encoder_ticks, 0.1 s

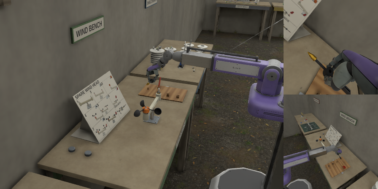R joints 3 90 180 4 -53 -8, 823 -12 142, 1 0 -100, 100 5 1, 19, tips 15 27 122, 24 62 123, 6 59 123, -8 29 66, -17 31 57. Torso joints 693. Base. Camera 206 1755 938, 33 -84 -44, -93 -37 2
2080,3071,180,2097,1450,1963,19,15,27,122,24,62,123,6,59,123,-8,29,66,-17,31,57,693,0,0,2048

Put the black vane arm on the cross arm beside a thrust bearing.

2035,3092,151,2065,1430,2020,4,16,41,117,23,55,121,6,52,120,-8,29,63,-16,31,58,693,0,0,2048
